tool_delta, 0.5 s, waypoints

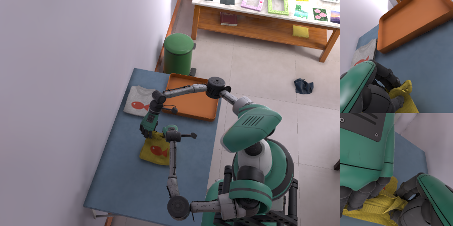R -38 1623 1017, 0 100 0, -45 0 -89, 5, tips 16 40 122, 21 60 125, 4 60 125, -12 56 122, -28 58 110. L 78 1622 987, 0 100 0, 6 0 -100, 7, tips 15 -38 123, 22 -61 125, 4 -60 125, -13 -57 122, -27 -58 109. Base. Camera 1705, 3 81 58, 100 -4 0

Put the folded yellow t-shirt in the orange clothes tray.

R505519463500500500495t502515494i500488496m501494498r500499500l500499500 L495518463500500500493t502484494i499511496m500505498r500500500l500500500 B500500500
